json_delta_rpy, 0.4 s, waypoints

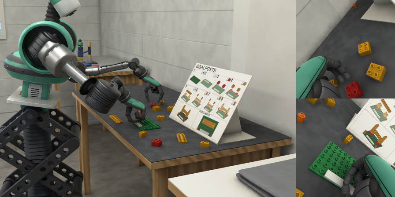R 414 -12 10, 1 -1 -100, 97 25 1, 0, tips 18 40 106, 20 51 107, 6 44 69, -10 41 61, -21 40 56. L 547 312 45, 0 0 -100, -99 10 0, 39, tips 15 -20 124, 24 -74 125, 6 -74 125, -10 -40 67, -21 -39 60. Base. Camera 227 -1587 499, 15 96 -23, 99 -15 0

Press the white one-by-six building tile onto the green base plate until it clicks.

{"right": {"position": {"x": -1.5, "y": -0.5, "z": -13.4}, "rotation": {"roll": -0.2, "pitch": 0.3, "yaw": 0.0}, "grip": 0.01, "thumb": {"thumb_x": 0.9, "thumb_y": 6.1, "thumb_z": -2.3}, "index": {"index_x": 0.9, "index_y": -4.9, "index_z": -2.3}, "middle": {"middle_x": 0.0, "middle_y": 0.0, "middle_z": -3.1}, "ring": {"ring_x": 0.0, "ring_y": 1.2, "ring_z": -3.2}, "little": {"little_x": 0.1, "little_y": 1.2, "little_z": -2.2}}, "left": {"position": {"x": 0.4, "y": 0.0, "z": -0.5}, "thumb": {"thumb_x": 0.2, "thumb_y": 0.1, "thumb_z": 0.0}, "index": {"index_x": 0.0, "index_y": -0.1, "index_z": 0.0}, "middle": {"middle_x": 0.1, "middle_y": 0.7, "middle_z": -0.2}, "ring": {"ring_x": 0.1, "ring_y": -0.2, "ring_z": -0.3}, "little": {"little_x": 0.2, "little_y": 0.0, "little_z": 0.1}}}
